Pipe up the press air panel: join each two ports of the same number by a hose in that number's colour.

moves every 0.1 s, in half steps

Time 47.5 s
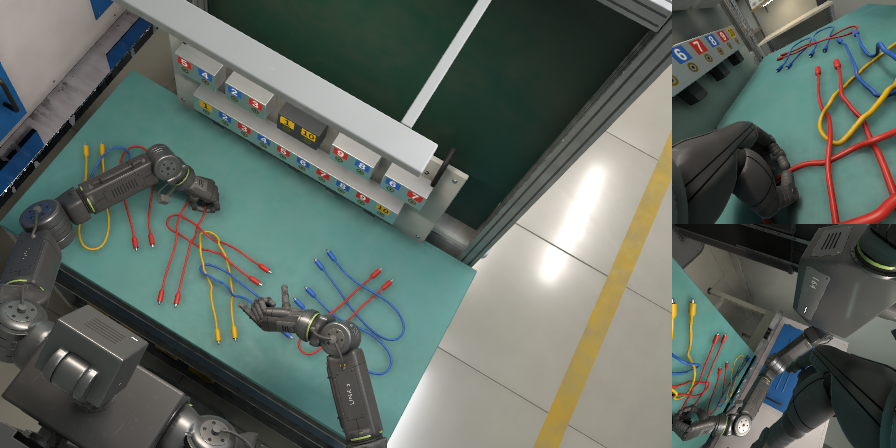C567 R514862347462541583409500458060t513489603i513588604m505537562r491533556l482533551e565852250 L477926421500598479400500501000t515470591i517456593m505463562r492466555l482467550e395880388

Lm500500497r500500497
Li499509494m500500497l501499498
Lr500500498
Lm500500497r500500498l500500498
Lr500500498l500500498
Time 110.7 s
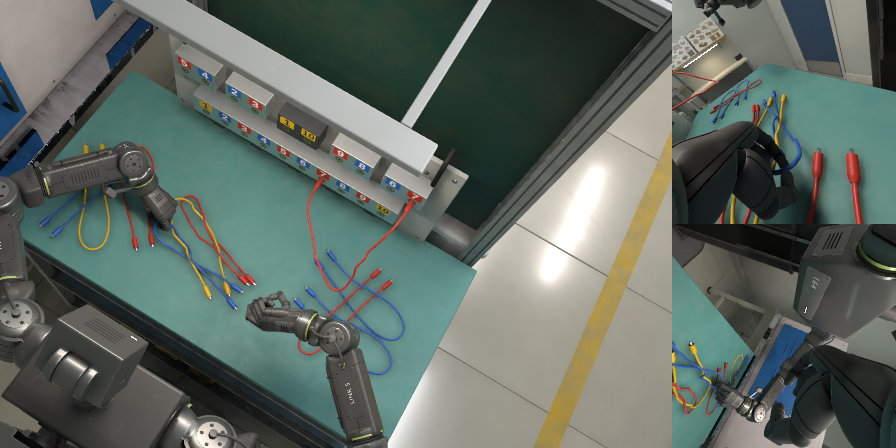C567 R514862347462540583409500458014t514521590i514558592m505537562r492534556l482532550e565848250 L450915407492599485419502558000t515470590i516456592m505462553r491465547l482465543e374861392

L510378506494492479500r500499500e480460502
L515368504492490475500e476462498
L520362501491488474500
L528362492489488473500
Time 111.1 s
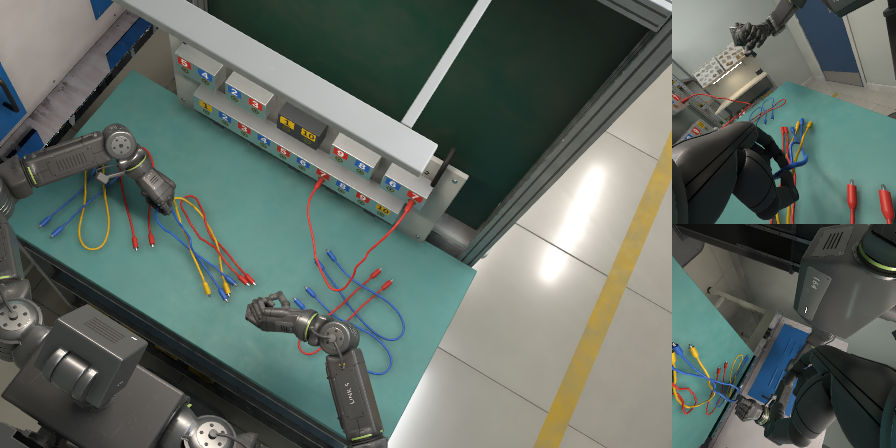C567 R514862347462540583409500458014t514521590i514558592m505537562r492534556l482532550e565848250 L454893408507598481416516553000t515470590i516456592m505462552r492464547l482465543e370854392

L538366480489488473500
L548374467488488471500
L559382455489488470500
L565390445490488471500
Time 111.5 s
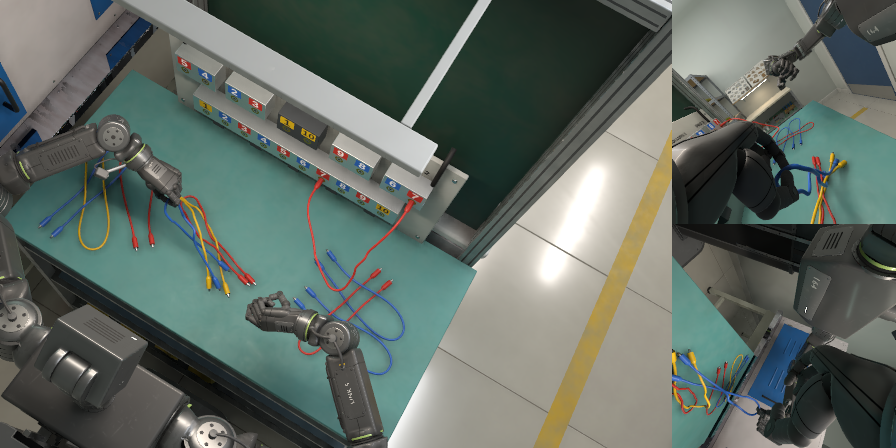C567 R514862347462540583409500458014t514521590i514558592m505537562r492534556l482532550e565848250 L463871402525594476417533545000t515470590i516456592m505462552r492464547l482465543e369850392

L570396439490488471500
L571398434489488473500
L573400436489488473500
L573400436490488471500e531482513
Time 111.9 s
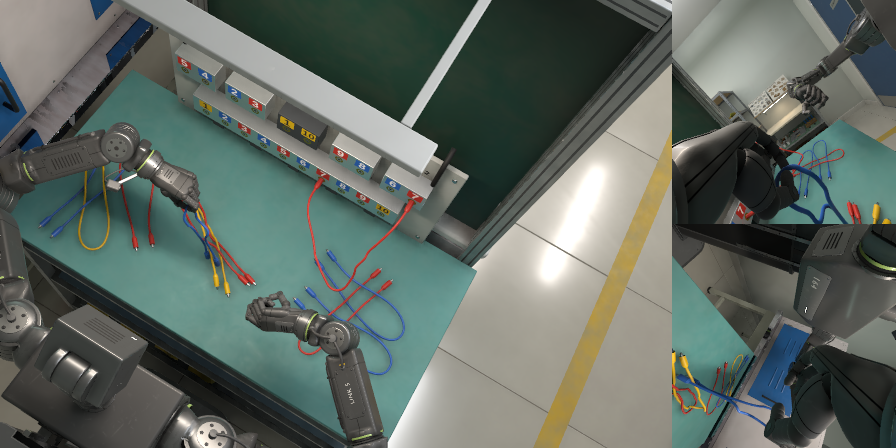C567 R514862347462540583409500458014t514521590i514558592m505537562r492534556l482532550e565848250 L476853391541587473420548537000t515470590i516456592m505462552r492464547l482465543e372849393

L574402434490488471500e535480514
L572402433490488471500e538476514
L572402433490488471500e545470515
L570406436492490472500e547466513
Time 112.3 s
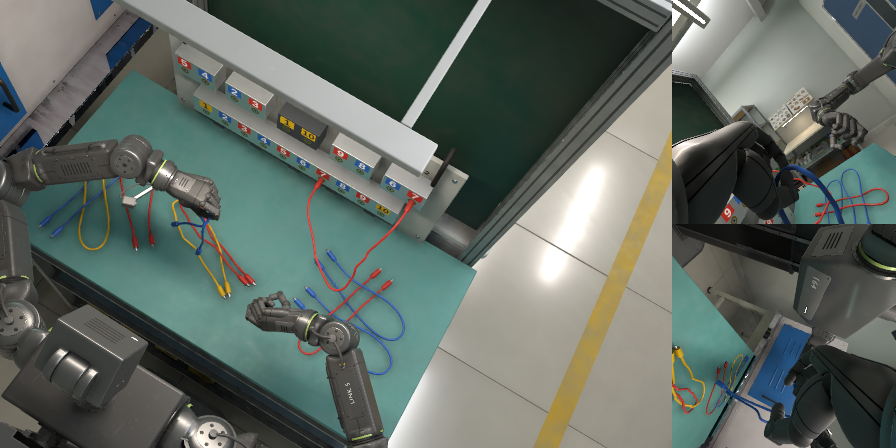C567 R514862347462540583409500458014t514521590i514558592m505537562r492534556l482532550e565848250 L489836380556578472427562529000t515470590i516456592m505462552r492464547l482465543e379844396

L563414443492490475500
R498498499 L553426453492492478500
L539444463494494482500
L526462472495496488500
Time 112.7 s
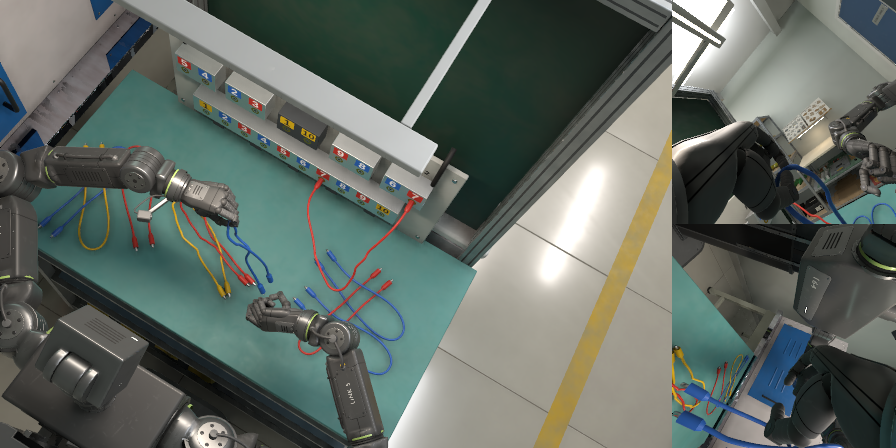C567 R514862347462540583409500458014t514521590i514558592m505537562r492534556l482532550e565848250 L499824372566570472434572523000t515470590i516456592m505462552r492464547l482465543e386838397

L513478485
hold
hold
hold
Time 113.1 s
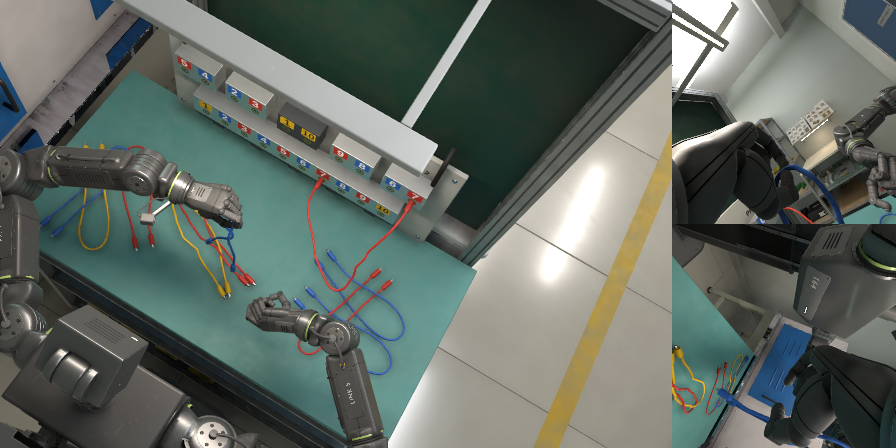C567 R514862347462540583409500458014t514521590i514558592m505537562r492534556l482532550e565848250 L500822371567568472435573521000t515470590i516456592m505462552r492464547l482465543e388837398

hold
hold
hold
L496500499
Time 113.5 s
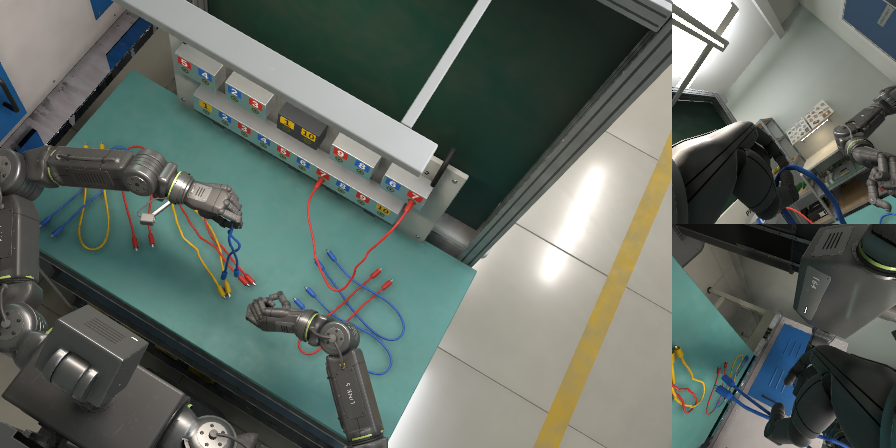C567 R514862347462540583409500458014t514521590i514558592m505537562r492534556l482532550e565848250 L500822371567568472435573521000t515470590i516456592m505462552r492464547l482465543e388837398

hold
hold
hold
hold
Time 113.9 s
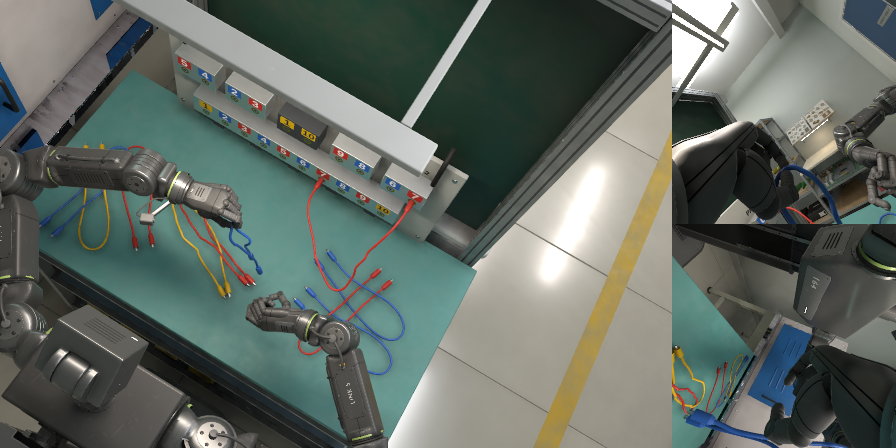C567 R514862347462540583409500458014t514521590i514558592m505537562r492534556l482532550e565848250 L500822371567568472435573521000t515470590i516456592m505462552r492464547l482465543e387837397

hold
hold
hold
hold
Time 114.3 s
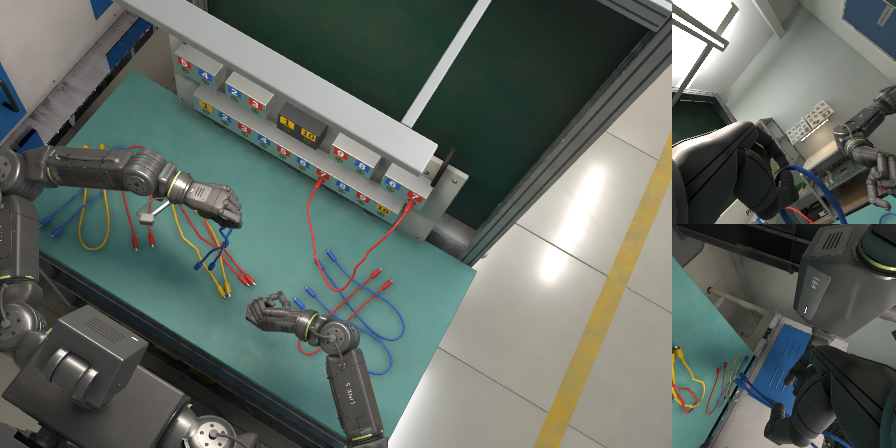C567 R514862347462540583409500458014t514521590i514558592m505537562r492534556l482532550e565848250 L500822371567568472435573521000t515470590i516456592m505462552r492464547l482465543e387837397

hold
hold
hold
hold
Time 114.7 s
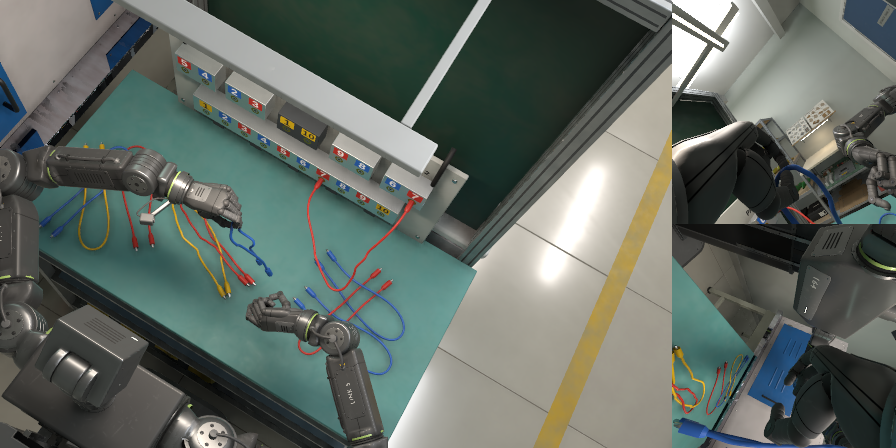C567 R514862347462540583409500458014t514521590i514558592m505537562r492534556l482532550e565848250 L500822371567568472435573521000t515470590i516456592m505462552r492464547l482465543e387837397

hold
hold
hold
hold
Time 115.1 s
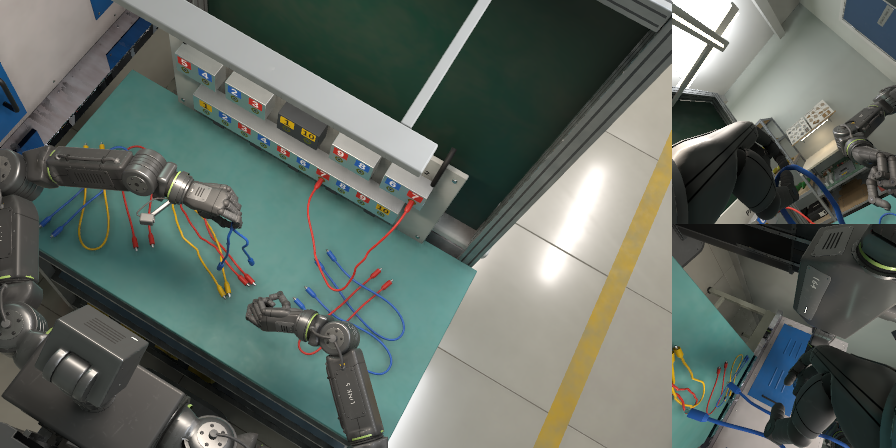C567 R514862347462540583409500458014t514521590i514558592m505537562r492534556l482532550e565848250 L500822371567568472435573521000t515470590i516456592m505462552r492464547l482465543e387837397

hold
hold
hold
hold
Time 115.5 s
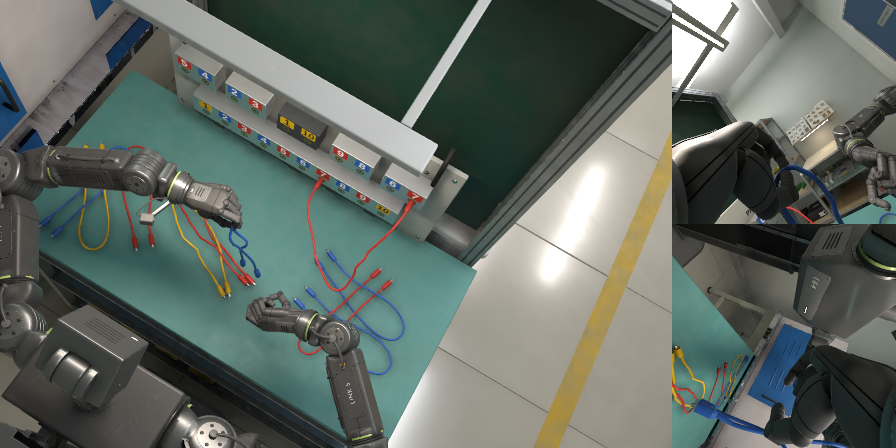C567 R514862347462540583409500458014t514521590i514558592m505537562r492534556l482532550e565848250 L500822371567568472435573521000t515470590i516456592m505462552r492464547l482465543e387837397

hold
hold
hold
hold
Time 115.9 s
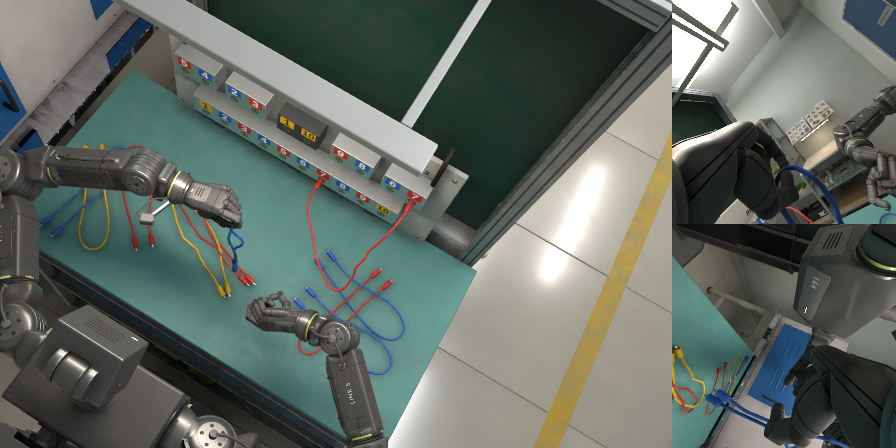C567 R514862347462540583409500458014t514521590i514558592m505537562r492534556l482532550e565848250 L500822371567568472435573521000t515470590i516456592m505462552r492464547l482465543e387837397

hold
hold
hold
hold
